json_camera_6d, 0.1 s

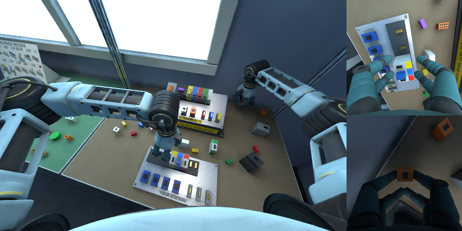R 399 -76 678, 18 55 81, 36 73 -58, 21, tips 19 -18 130, 19 20 131, -19 5 126, -19 -5 126. L -20 125 442, 0 64 77, 48 -68 56, 46, tips 18 31 131, 19 -31 131, -19 -29 131, -19 30 131. Base. Camera 552, 0 -62 -78
{"right": {"position": [0.399, -0.076, 0.678], "rotation": [0.914, -0.399, 0.070, 0.364, 0.732, -0.576], "gripper": 0.021, "thumb": [0.019, -0.018, 0.130], "index": [0.019, 0.020, 0.131], "middle": [-0.019, 0.005, 0.126], "ring": [-0.019, -0.005, 0.126]}, "left": {"position": [-0.020, 0.125, 0.442], "rotation": [-0.879, -0.369, 0.302, 0.477, -0.679, 0.559], "gripper": 0.046, "thumb": [0.018, 0.031, 0.131], "index": [0.019, -0.031, 0.131], "middle": [-0.019, -0.029, 0.131], "ring": [-0.019, 0.030, 0.131]}, "base": [0.000, 0.000, 0.000]}

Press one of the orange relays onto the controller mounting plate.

{"right": {"position": [0.352, -0.087, 0.605], "rotation": [0.808, -0.555, 0.197, 0.568, 0.644, -0.512], "gripper": 0.006, "thumb": [0.018, 0.007, 0.118], "index": [0.019, -0.019, 0.108], "middle": [-0.019, -0.017, 0.111], "ring": [-0.019, 0.016, 0.111]}, "left": {"position": [-0.087, 0.095, 0.469], "rotation": [-0.728, -0.535, 0.428, 0.685, -0.564, 0.461], "gripper": 0.047, "thumb": [0.018, 0.032, 0.131], "index": [0.019, -0.032, 0.131], "middle": [-0.019, -0.030, 0.131], "ring": [-0.019, 0.031, 0.131]}, "base": [0.000, 0.000, 0.000]}
